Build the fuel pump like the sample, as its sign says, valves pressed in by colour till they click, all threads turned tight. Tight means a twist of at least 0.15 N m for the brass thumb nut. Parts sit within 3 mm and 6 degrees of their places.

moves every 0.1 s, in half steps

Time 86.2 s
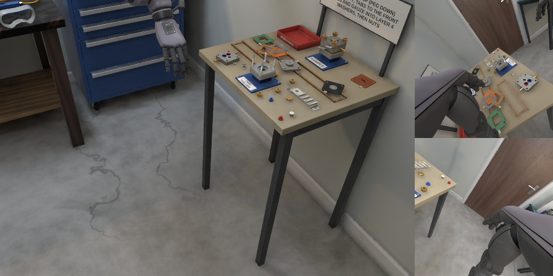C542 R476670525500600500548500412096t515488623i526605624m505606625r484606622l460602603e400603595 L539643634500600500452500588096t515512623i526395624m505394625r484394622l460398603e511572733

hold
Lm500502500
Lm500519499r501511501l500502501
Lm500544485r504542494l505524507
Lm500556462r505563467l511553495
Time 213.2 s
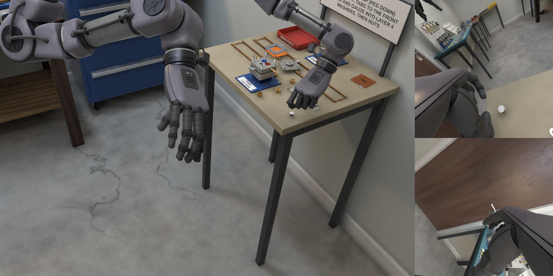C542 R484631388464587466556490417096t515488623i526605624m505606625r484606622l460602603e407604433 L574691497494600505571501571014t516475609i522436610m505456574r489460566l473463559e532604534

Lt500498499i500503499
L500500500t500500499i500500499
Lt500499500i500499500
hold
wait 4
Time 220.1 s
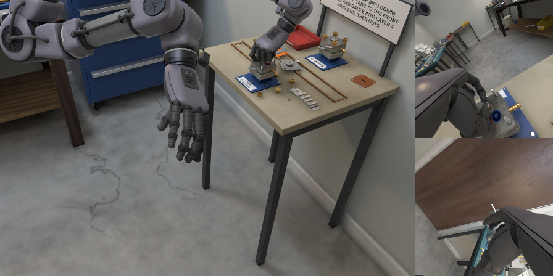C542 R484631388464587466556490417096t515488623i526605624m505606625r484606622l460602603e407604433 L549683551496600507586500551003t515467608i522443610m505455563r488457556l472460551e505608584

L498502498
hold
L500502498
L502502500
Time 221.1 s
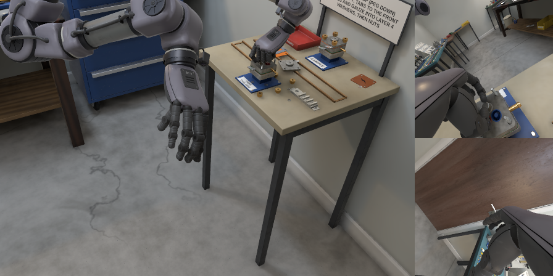C542 R484631388464587466556490417096t515488623i526605624m505606625r484606622l460602603e407604433 L549684551496600507586500551003t515467608i522443610m505455563r488457556l472459551e505608583

L500508500
L500508500
L500508500
hold
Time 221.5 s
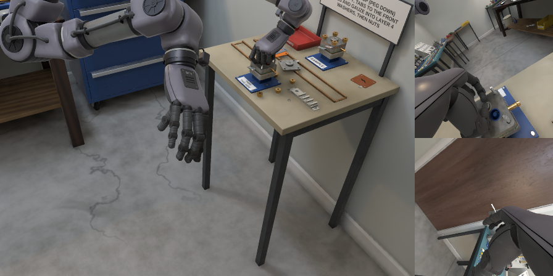C542 R484631388464587466556490417096t515488623i526605624m505606625r484606622l460602603e407604433 L549685551496600507586500550003t515467608i522443610m505455563r488457556l472459551e505608582

hold
hold
Lt501496499i499505497
Lt500499500i500501500
Lt500501500i500499500
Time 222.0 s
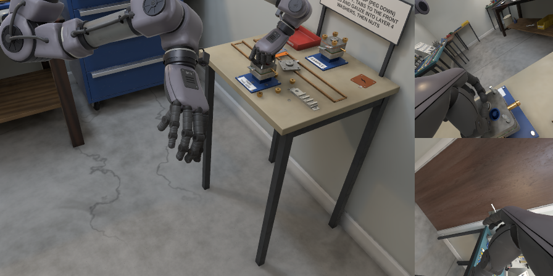C542 R484631388464587466556490417096t515488623i526605624m505606625r484606622l460602603e407604433 L549686551496600507586500551003t515467608i522444610m505455563r488457556l472459551e505608582

hold
Lt500502500i500498500
Lt500503500i500496500m500501502r500501502l500501502
Li500495500m500501506r500501505l501502505
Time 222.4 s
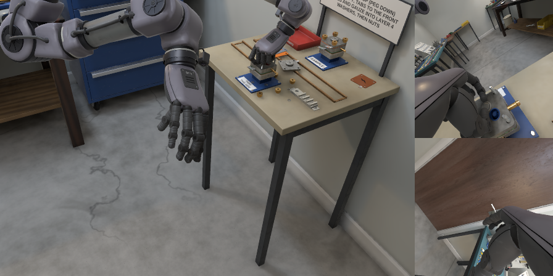C542 R484631388464587466556490417096t515488623i526605624m505606625r484606622l460602603e407604433 L549686551496600507586500551006t515469608i522441610m505455563r488457556l472460551e505608582

Lt500501500r500501505l501503506
Lm500500506r500501505l500502505
Lt500499500m500500506r500501505l500501504
Lr500501504
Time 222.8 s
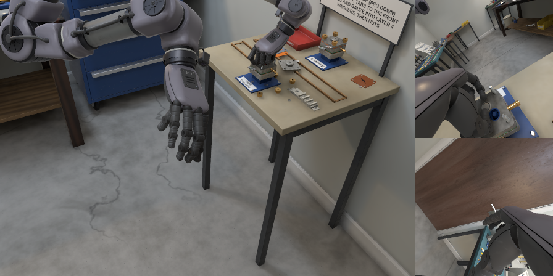C542 R484631388464587466556490417096t515488623i526605624m505606625r484606622l460602603e407604433 L549686551496600507586500551008t515470608i522438610m505456571r489459563l473463558e505608582

Lm500500503r500501503
L500496500
L500486500m500500501
L498480500
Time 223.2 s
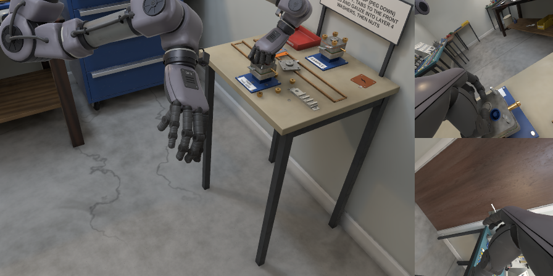C542 R484631388464587466556490417096t515488623i526605624m505606625r484606622l460602603e407604433 L549685551496600507586500550007t515469608i522438610m505456574r489460566l473463559e505608583

L498476500
L500480500
hold
hold
